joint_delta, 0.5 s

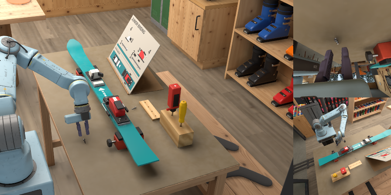R joints 95 -72 110 127 -106 -59 -96, 380 151 42, -1 -45 -89, 100 0 -1, 21. Torso joints 569. Base. Camera 38 -1106 1069, 37 75 -55, 91 -41 5

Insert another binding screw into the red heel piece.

R507494518505515512508500 B500500500
